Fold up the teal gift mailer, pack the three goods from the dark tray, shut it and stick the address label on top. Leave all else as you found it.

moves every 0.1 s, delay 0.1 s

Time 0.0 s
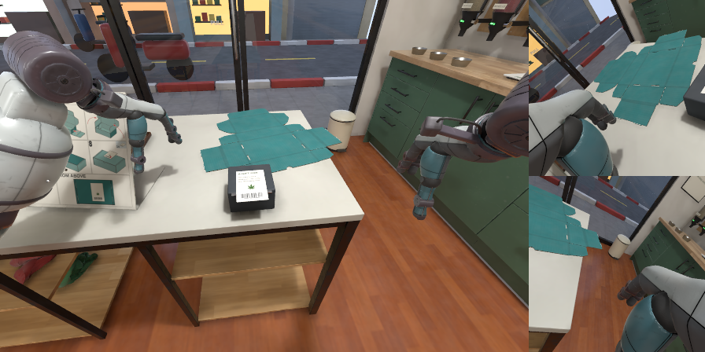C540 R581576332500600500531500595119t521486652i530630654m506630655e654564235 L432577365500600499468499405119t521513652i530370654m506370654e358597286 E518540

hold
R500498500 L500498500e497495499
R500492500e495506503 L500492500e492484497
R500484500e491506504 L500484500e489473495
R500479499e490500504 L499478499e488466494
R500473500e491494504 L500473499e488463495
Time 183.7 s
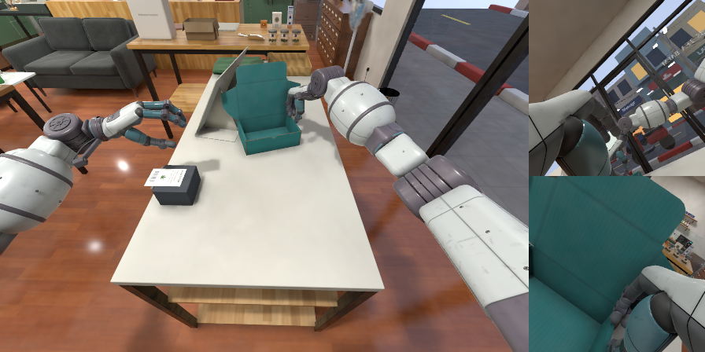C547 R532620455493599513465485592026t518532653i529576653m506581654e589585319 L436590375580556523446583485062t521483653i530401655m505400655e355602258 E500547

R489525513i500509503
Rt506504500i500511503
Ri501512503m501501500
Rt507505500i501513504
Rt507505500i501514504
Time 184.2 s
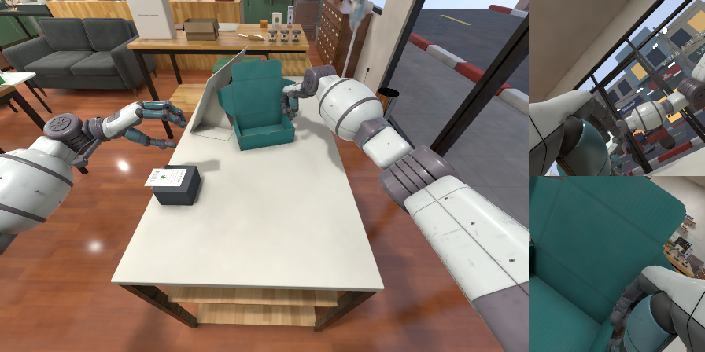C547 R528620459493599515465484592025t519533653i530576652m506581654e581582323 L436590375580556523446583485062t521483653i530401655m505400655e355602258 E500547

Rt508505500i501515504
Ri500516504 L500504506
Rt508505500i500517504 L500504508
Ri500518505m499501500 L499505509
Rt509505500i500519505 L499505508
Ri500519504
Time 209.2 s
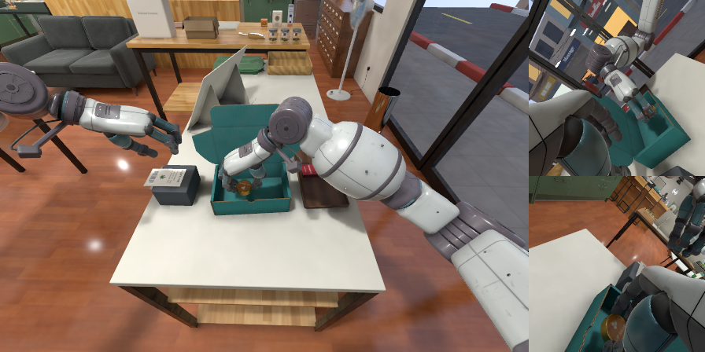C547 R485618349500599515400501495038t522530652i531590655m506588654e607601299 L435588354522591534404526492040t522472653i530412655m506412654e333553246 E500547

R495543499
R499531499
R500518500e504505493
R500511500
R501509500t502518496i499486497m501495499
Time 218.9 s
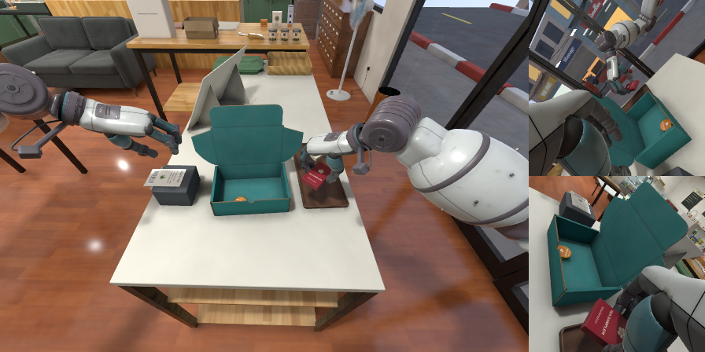C547 R541612357510599513423500564049t521524653i529593654m506593654e644591271 L435588354522591534404526492040t522472653i530412655m506412654e333553246 E500547

R469501498499480500500
R469502498499480500500
R471501499500480501500
R470502500500480501500
R470501501500480501500
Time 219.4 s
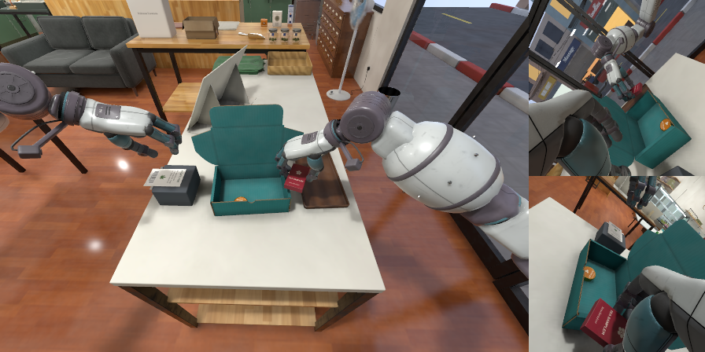C547 R525612356505599515405500532049t521524653i529593654m506593654e636594280 L435588354522591534404526492040t522472653i530412655m506412654e333553246 E500547

R470501501500480500500
R469504502500481500500
R464509505500484500500
R461518507499487500500
R471526505
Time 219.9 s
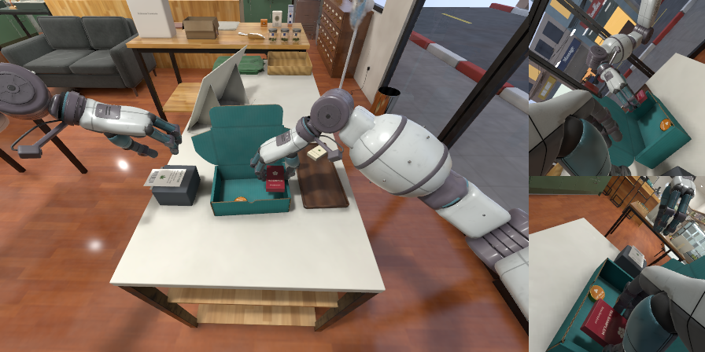C547 R507615358500599516400500499049t521524653i529593654m506593654e622596292 L435588354522592534404526492040t522472653i530412655m506412654e333553246 E500547

R485533502500498500500
R496536500
R499534499501500501500e501512490
R499526499
R500516501
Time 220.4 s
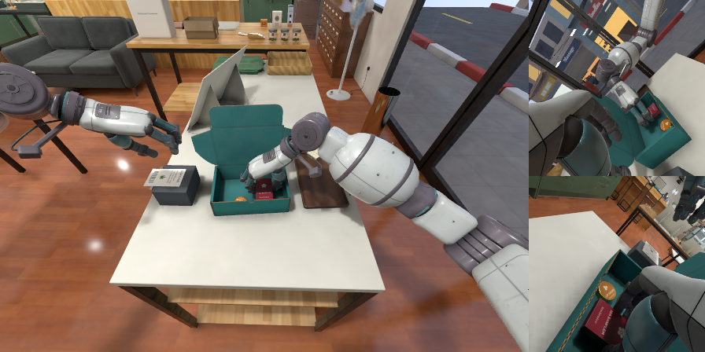C547 R501632359499599515400500495049t521524653i529593654m506593654e615603292 L435588354522591534404526492040t522472653i530412655m506412654e333553246 E500547

R500511500
R500509500t501515498i500490499m500494499
R500505500t500505500i500497500m500498500
Rt500499500i500501500m500501500
hold
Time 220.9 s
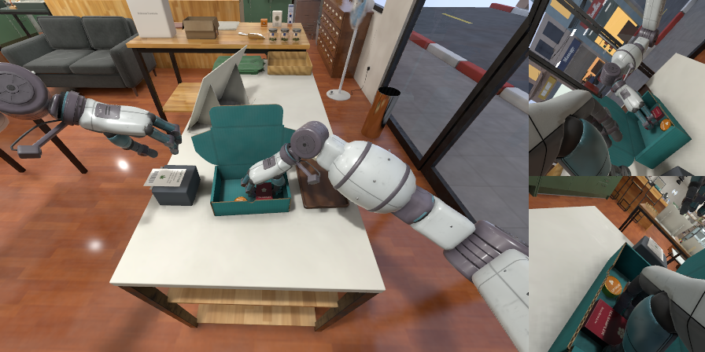C547 R501636359499599516400500495051t521523653i529594655m506594655e615605290 L435588354522591534404526492040t522472653i530412655m506412654e333553246 E500547

Ri500501500m500501500
Rt500500499i500501500m500501500
Rt500498500i500503500m500503500
Rt500494500i500506500m500506500
Ri500505500m500505500
Ri500502500m500502500
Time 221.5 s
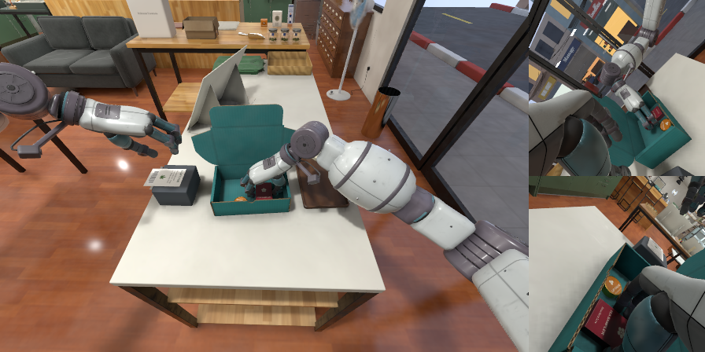C547 R501636359499599516400500495058t521519653i529598655m506598655e615605290 L435588354522591534404526492040t522472653i530412655m506412654e333553246 E500547

R500499500t500499500i500499500
R500490500
R500481500
R500484500
hold
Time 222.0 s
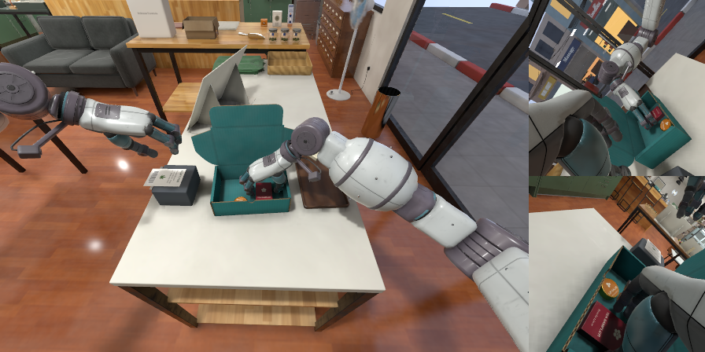C547 R501632359499599516400500495064t521516653i529600655m506600655e615604291 L435588354522591534404526492040t522472653i530412655m506412654e333553246 E500547

hold
hold
R500500500
hold
R500499499
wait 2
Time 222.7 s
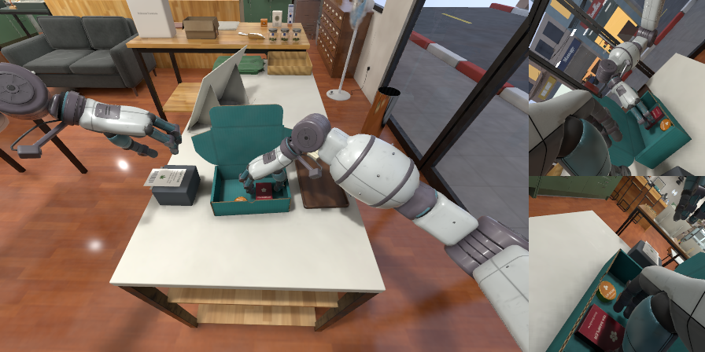C547 R501631359499599516400500495064t521516653i529600655m506600655e616603292 L435588354522591534404526492040t522472653i530412655m506412654e333553246 E500547

R501500500
hold
hold
R501477499
R504457498
R512451498500504500500
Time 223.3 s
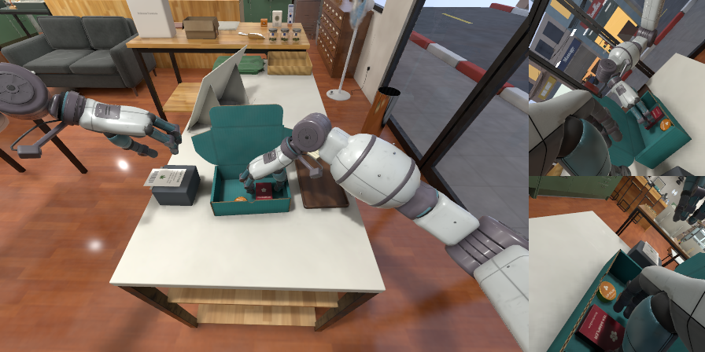C547 R501628358499599516400500495064t521516653i529600655m506600655e616602292 L435588354522591534404526492040t522472653i530412655m506412654e333553246 E500547

R521465497499509500500t500499500i500501500m500501500
R532476499500515500500
R539487500500518500500
R543494501500520500500
R543499502499520500500t500499500i500501500m500501500
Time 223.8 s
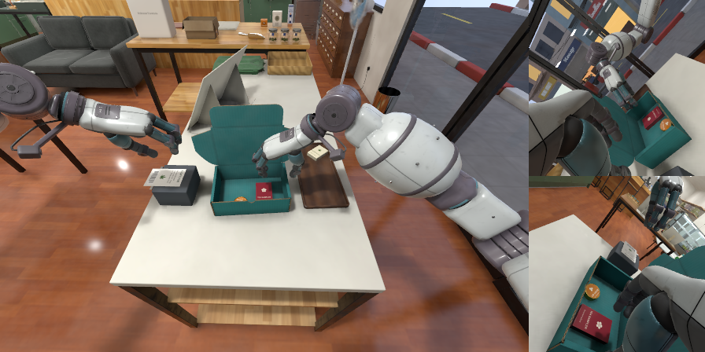C547 R512611358502599516401500511065t521515653i529600655m506601655e626595289 L435588354522591534404526492040t522472653i530412655m506412654e333553246 E500547

R543501504499520500500e531490473
R543501506500520499500t500499500i500502500m500501500
R543501509500520499500
R541502512500519500500t500499500m500501500
R541502515500520500500
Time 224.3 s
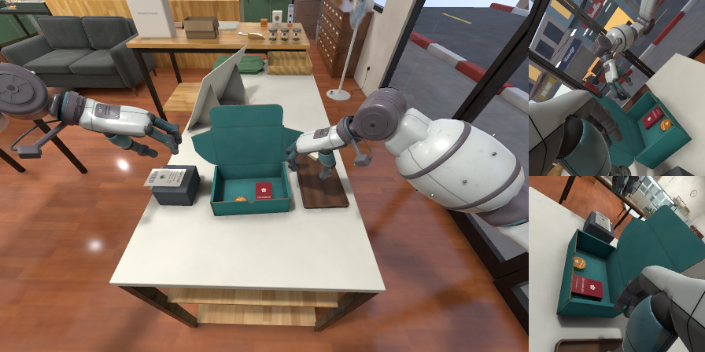C547 R537611360507599513413500549067t521515653i529602655m506602655e641590276 L435588354522591534404526492040t522472653i530412655m506412654e333553246 E500547

R539504518500520499500t500498500i500501500m500501500
R532504526501519499500m500501500
R525505536501517499500
R519506545500511499500
R515507550
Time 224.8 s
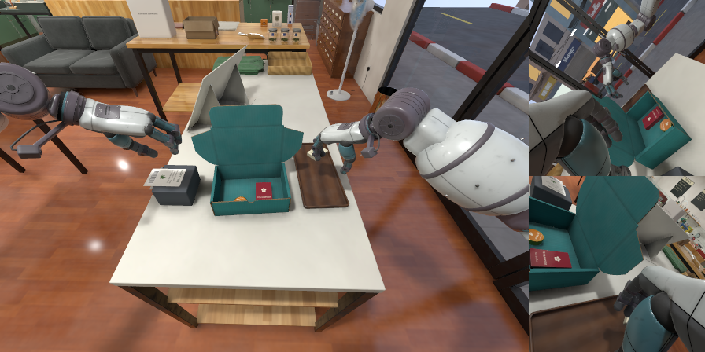C547 R555612372511599510434500575070t521513653i529603655m506603654e645589271 L435588354522591534404526492040t522472653i530412655m506412654e333553246 E500547

R507508553
R499510554
R491513553e470503533
R487515550
R487512538
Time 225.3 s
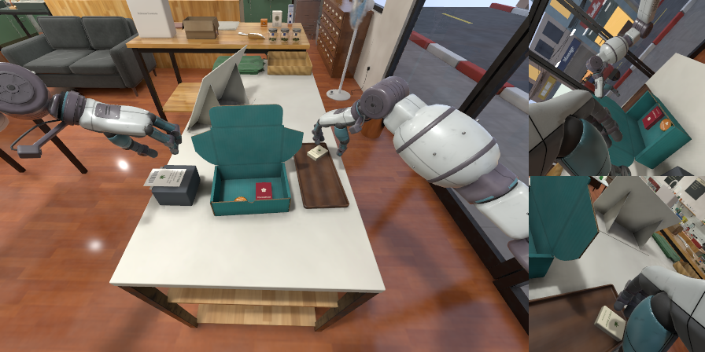C547 R559616396512599508437501578070t521513653i529603655m506603654e633591285 L435588354522592534404526492040t522472653i530412655m506412654e333553246 E500547

R491508523
R495503510
R498501503
hold
hold
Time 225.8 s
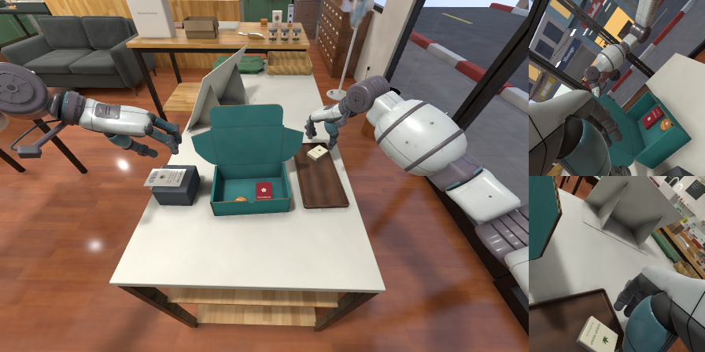C547 R555621410512599509437501578070t521513653i529603655m506603654e625592293 L435588354522591534404526492040t522472653i530412655m506412654e333553246 E500547

hold
hold
R500516501500501500500
R500532502500502500500
R500539501
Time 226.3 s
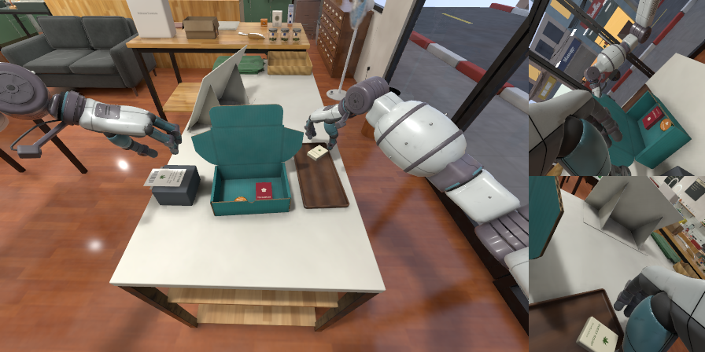C547 R555621410512599510437500578070t521513653i529603655m506603654e625593292 L435588354522591534404526492040t522472653i530412655m506412654e333553246 E500547

R500531501
R500518500
hold
hold
Rt500503500i500498500m500498500
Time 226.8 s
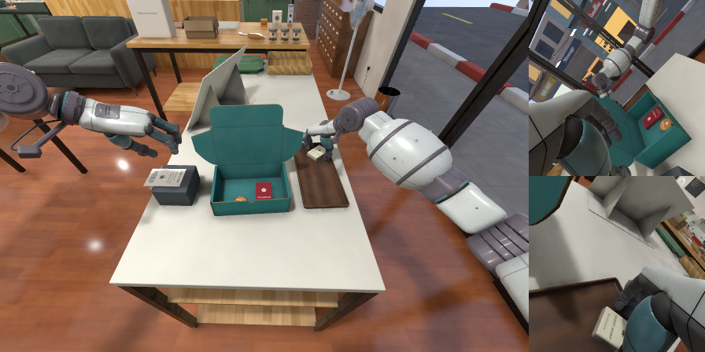C547 R555636410512599509438500579070t521513653i529603655m506603654e623598290 L435588354522591534404526492040t522472653i530412655m506412654e333553246 E500547

Rt500506500i500495500m500495500
Rt500509500i500492500m500492500
Rt500511500i500490500m500490500
Rt500511500i500489500m500489500
Rt500501500i500498500m500499500
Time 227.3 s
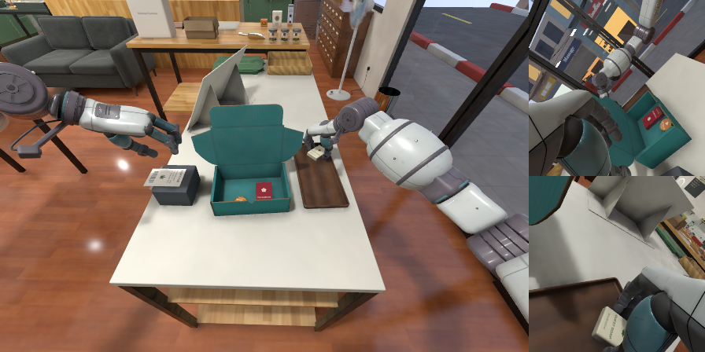C547 R555636410512599509438500579050t521523653i529594655m506594655e623598290 L435588354522591534404526492040t522472653i530412655m506412654e333553246 E500547

Rt501507499i500495499m500499499
Rt502518496i500489497m500496498
Rt502525494i500485496m500492497
Rt502523495
Rt502525494i500481496m500489498
R500500500
Rt502526494i500482497
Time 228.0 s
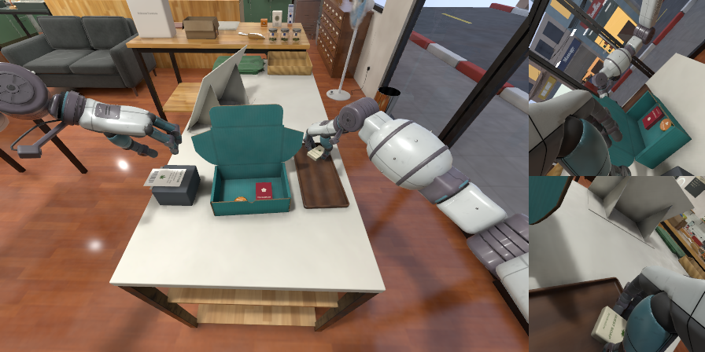C547 R555636410513599509438500579044t522526653i530591654m505591654e623598290 L435588354522591534404526492040t522472653i530412655m506412654e333553246 E500547

R500499500
R500491500
R501482499t502525494i500484496
R503469495500499500500
R505462488500497500500t501523495i500485497m501492498
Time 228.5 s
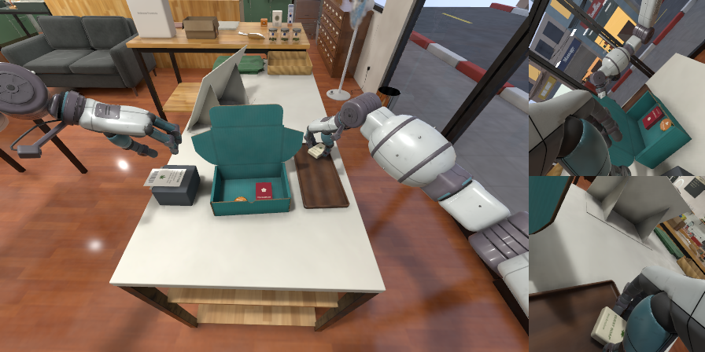C547 R555631410513599509438500579044t522526653i530590654m505591654e623597290 L435588354522591534404526492040t522472653i530412655m506412654e333553246 E500547

R508462473500493500500e524483489
R511470459500489501500
R510480450500487501500t501522495
R506488447499486501500
R501492445499486500500
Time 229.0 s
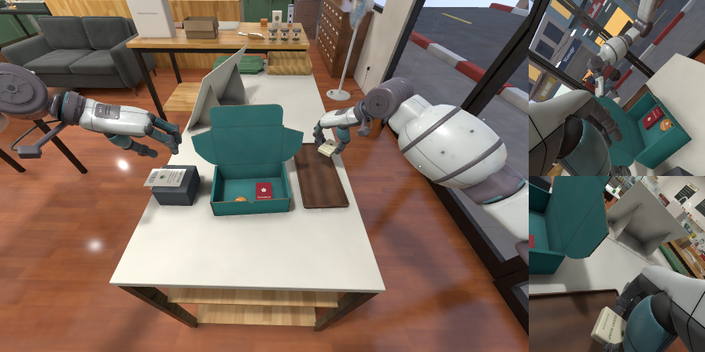C547 R559616392511599513426499568045t521526653i530590654m506591654e636590282 L435588354522591534404526492040t522472653i530412655m506412654e333553246 E500547

R497493446499486500500
R485494449498486500500
R474495453498486500500
R467495457498486501500e503498496
R464496460498486501500
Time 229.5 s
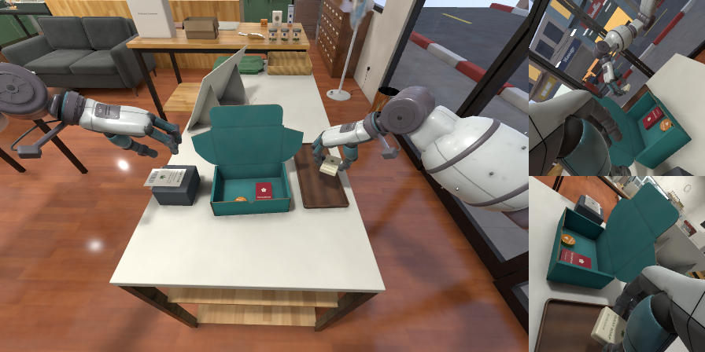C547 R552612366508599515412500547045t521526653i530590654m506591654e646588270 L435588354522591534404526492040t522472653i530412655m506412654e333553246 E500547

R456498473499486500500
R448501486499486500500
R444502498499486501500
R444502503499486500500
R445501507499486500500
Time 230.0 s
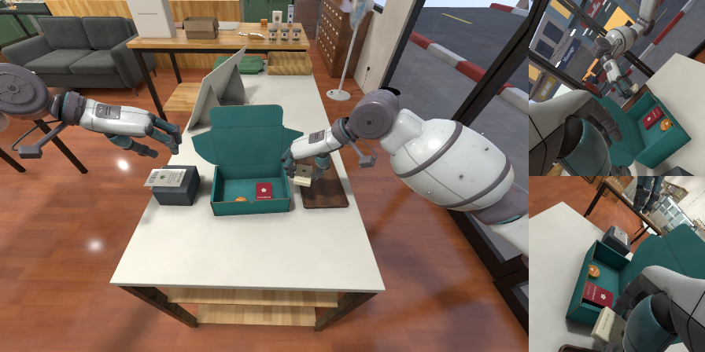C547 R527612357504599516403500524044t521526653i530590654m506591654e638592278 L435588354522592534404526492040t522472653i530412655m506412654e333553246 E500547

R445500509500486500500
R446501510500487501500
R446502510500488501500
R446504511500490501500e456502530
R448508510501492500500
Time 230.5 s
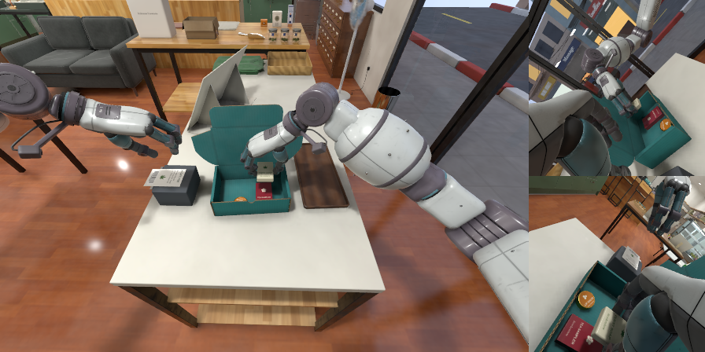C547 R499613362500599515400500501044t521526653i530590654m506591654e615597297 L435588354522592534404526492040t522472653i530412655m506412654e333553246 E500547

R457519508501495500500
R468530506
R482542503
R492544501
R499534500
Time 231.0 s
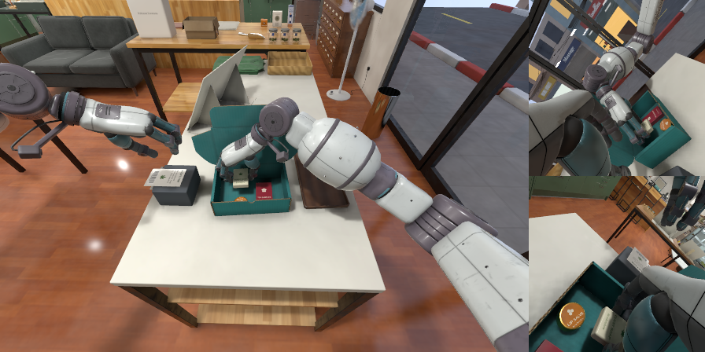C547 R481627366500599515400501494045t521526653i530590654m506591654e598601304 L435588354522591534404526492040t522472653i530412655m506412654e333553246 E500547

R501519500
R501511500
R500510499t501516497i500490498m500494498
R500506499t500506499i500496499m500498499
Rt500499500i500501500m500501500
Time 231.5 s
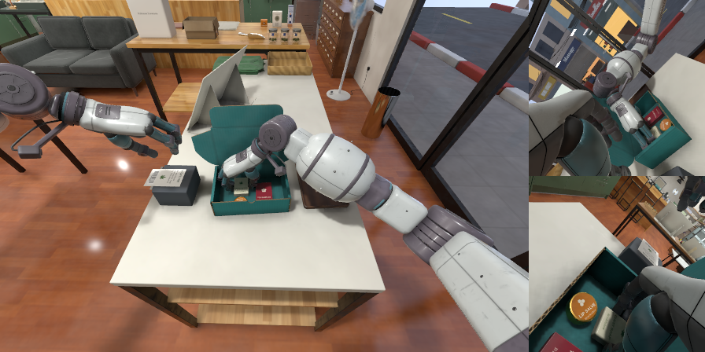C547 R481636366499599516400500495045t521526653i530590655m506591654e598606301 L435588354522591534404526492040t522472653i530412655m506412654e333553246 E500547

hold
Ri500501500m500501500
Rt500499500i500501500m500501500
Rt500498500i500503500m500503500
Rt500494500i500505500m500506500
Rt500495500m500506500
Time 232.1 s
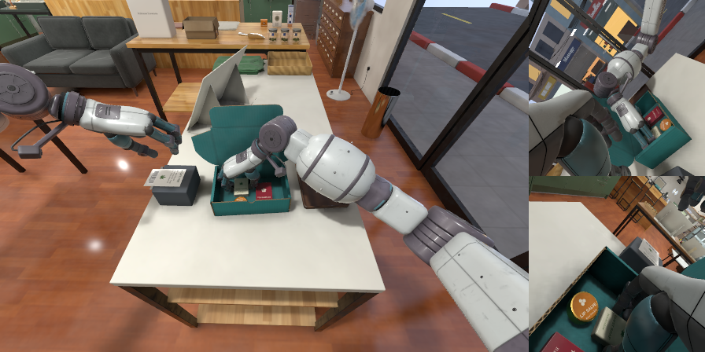C547 R481636365499599516400500495050t521523653i530593655m506594655e598607301 L435588354522591534404526492040t522472653i530412655m506412654e333553246 E500547

Rt500497500m500505500
R500498500
R500489500
R500481501
R500485501m499500499
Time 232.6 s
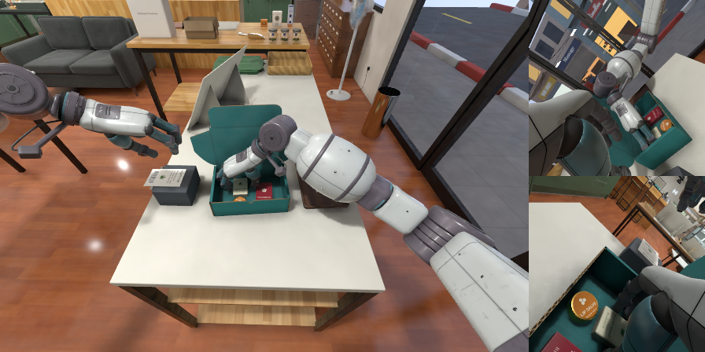C547 R481635365499599516400500495060t521519653i530597655m506600655e598606301 L435588354522591534404526492040t522472653i530412655m506412654e333553246 E500547

R500494500m500498500
Rm500497500
hold
R500497500 L501500501500502500500
R502478499 L504498506500507502500
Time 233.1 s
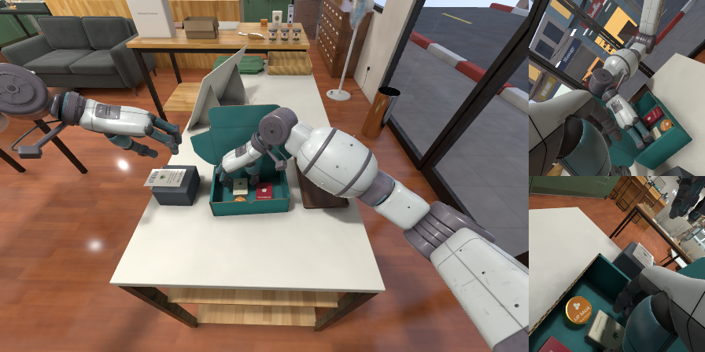C547 R481631365499599516400500495059t521518653i530597655m506598654e598604302 L435588354522591534404526492040t522472653i530412655m506412654e333553246 E500547

R504458498500499500500t500501500i500499500m500499500 L508496511500513503500i500499500
R510448495500495501500t500504500i500498500 L512495514501517503500
R518451492500491502500t500501500i500499500m500499500e515477508 L512496515501518504500
R526454489501486503500t500502500i500499500 L512496515500517504500
R533457489501482503500t500505500i500496500m500498500 L512495515500517504500t500501500m500499500
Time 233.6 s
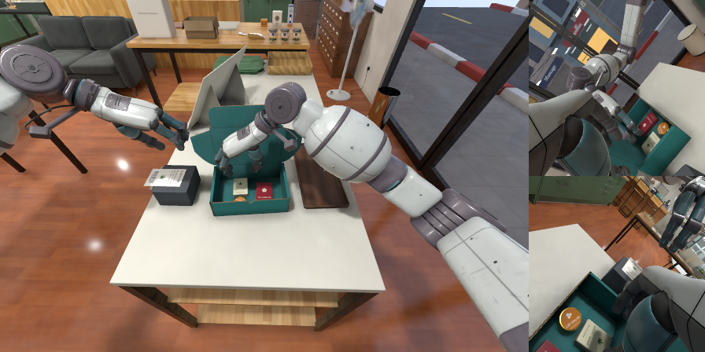C547 R485612363497599517401499488056t521521653i530596655m506596654e602596306 L439586359526592530404522514040t522472653i530411655m506412654e339559259 E500547

R539462496501481503500t500502500i500498500m500498500 L513495515500517504500
R544467505501480503500t500504500i500497500 L512496515500517505500
R546470510501480503500t500499500 L512496515500517505500e524500538
R547471513501480503500t500501500 L512496515501517504500e524497536
R546475519501480503500t500506499i500495499m500497499 L510497515501517504500
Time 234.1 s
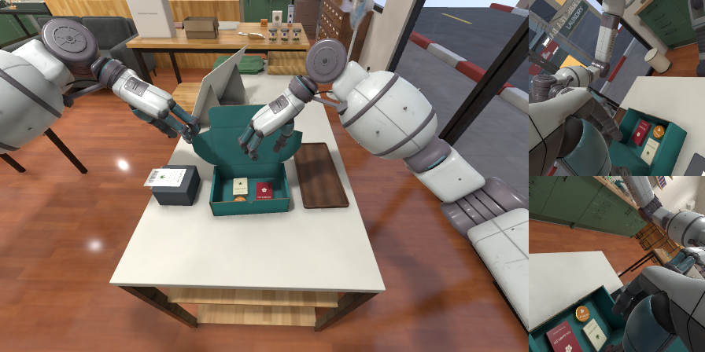C547 R505592362485597517411494456049t521524653i530593655m506594654e612587305 L445584366528593522411516543041t522473653i530411655m506411654e351563280 E500547

R545479526501480503500t500502500i500497500m500497500 L508500515501517505500
R541486531501480503500i500499500m500499500 L505504517500517505500
R535491533502481502500t500504500i500497500m500499500e494476514 L503508518500515504500
R517507529501486501500t500500501i499500500m500498500e490482513 L505517513500510503500
R499521521501491500500t500502500i500498500m500499500e486495510 L509523507
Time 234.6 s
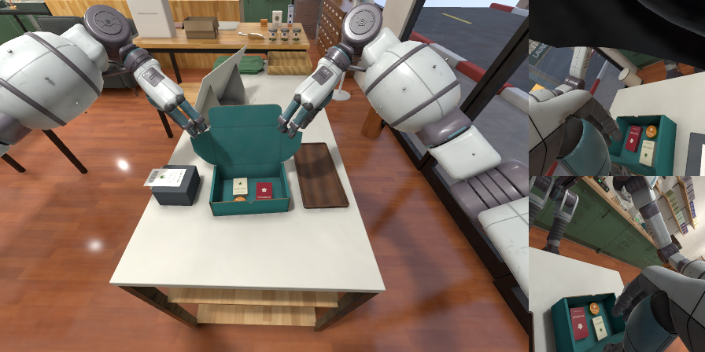C547 R526582375473595513432491427044t521527653i530589654m506592654e613578309 L449585374528595515428511568041t522473653i530411655m506411654e364563296 E500547

R487530510t500498500i500501500m500498500e486507505 L510526502
R487527504 L509523501
R491520500 L508516500
R495513499 L506510500
L503504500
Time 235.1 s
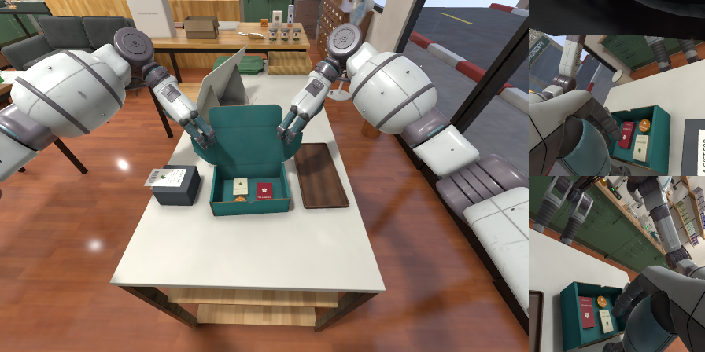C547 R523594380472595511438491422042t521527653i530589654m506589654e607580311 L454597375527595514430509571041t522473653i530411655m506411654e368567298 E500547

R499502500
hold
hold
R499500499503507500500t500501500i500499500 L501500499503492500500t500499500i500501500m500502500
R498501497505515500500t500503500 L503501497505485500500t500497500i500502500m500501500
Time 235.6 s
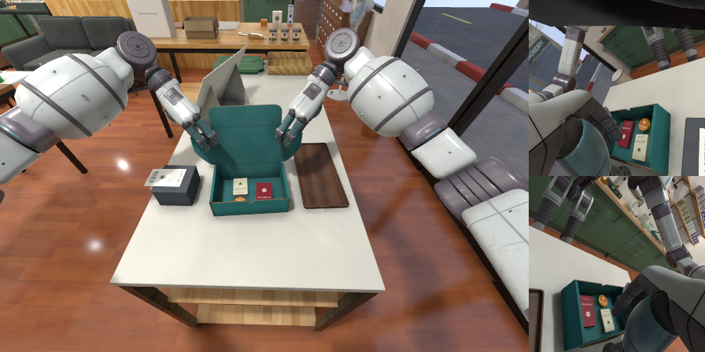C547 R522595380472595511438491422042t521526653i530589654m506589654e607581311 L454598376527595514430509571041t522473653i530411655m506411654e368568298 E500547

R498500494506519501500t501510498i500495499m500498499 L502501494506481500500t500499500m500501500
R498499493506519501500t500502500i500498500m500498500 L503500494507481500500e477498476
R498500494506519501500i500501500m500501500 L502500494507480500500t500496499i500503499m500502499e477497475
R498501494506519502500t500505499i500498500m500499500 L503500493506480499500t501489498i500507498m500504499e478497475
R498501493506520502500t502516496i500491498m500496499 L503501493506480499500t501483496i500511497m500507498e480497476
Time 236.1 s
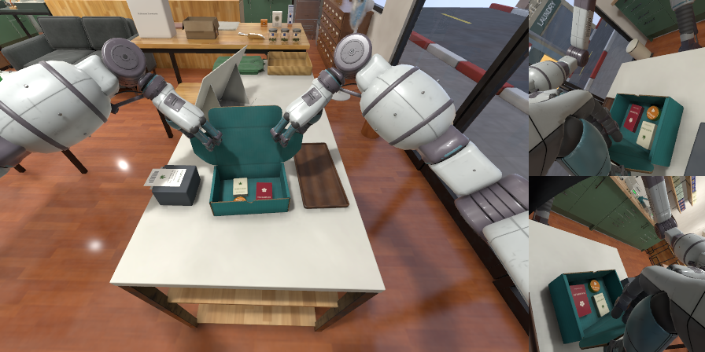C547 R521595379478594527419498441036t521531653i530586654m506588654e617585303 L455598375519594529413502550039t521472653i530413655m506412654e358568288 E500547

R497501492505520501500t503522494i500487497m500493498 L504500493506481499500t502482496i500510498m500507498e483496478
R495500493504520501500 L505500493504481499500t502487497i500505499
R493500493503519500500t501513497i500495499m500493499 L506500494503480500500t501491498i500503500m500505499
R493500493502520500500t500506499 L507500495502479500500t500497500i500500501m500503500
R493499494502520500500t500501501i500501501m500498501 L508499495502480500500t500500501i500498502m500501501
